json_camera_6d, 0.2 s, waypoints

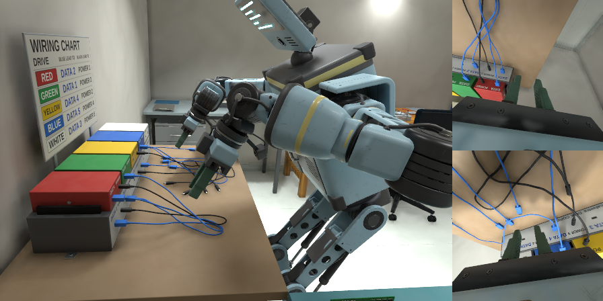R -180 -29 1149, -54 77 33, -10 33 -94, 28. L -64 79 618, -53 82 23, 10 33 -94, 28. Base. Camera 1288, 5 -94 -34
{"right": {"position": [-0.180, -0.029, 1.149], "rotation": [0.835, 0.542, 0.097, -0.104, 0.327, -0.939], "gripper": 0.028}, "left": {"position": [-0.064, 0.079, 0.618], "rotation": [0.842, 0.473, 0.260, 0.102, 0.334, -0.937], "gripper": 0.028}, "base": [0.000, 0.000, 0.000]}

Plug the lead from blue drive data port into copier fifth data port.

{"right": {"position": [-0.161, -0.024, 1.166], "rotation": [0.832, 0.552, 0.058, -0.150, 0.324, -0.934], "gripper": 0.028}, "left": {"position": [-0.064, 0.079, 0.618], "rotation": [0.842, 0.473, 0.260, 0.102, 0.333, -0.937], "gripper": 0.028}, "base": [0.000, 0.000, 0.000]}
